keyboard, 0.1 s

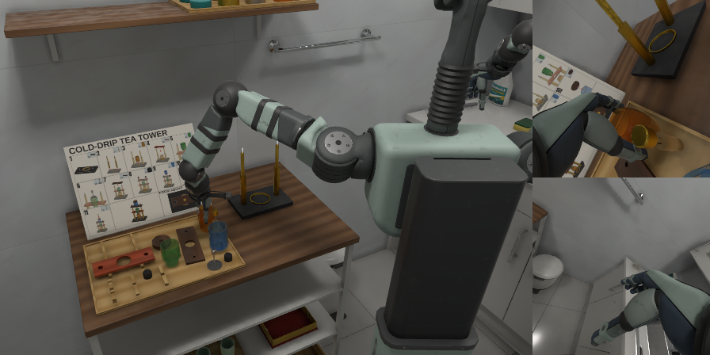R 610 451 1178, 0 100 0, 1 0 100, 81, tips 13 -10 103, 18 89 104, 3 90 105, -11 90 102. L -190 811 1116, 0 100 0, 11 0 -99, 71, tips 12 3 105, 20 -82 106, 5 -81 105, -8 -33 56. Base. Camera 879, 0 52 85, 100 0 0

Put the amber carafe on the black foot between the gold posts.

-
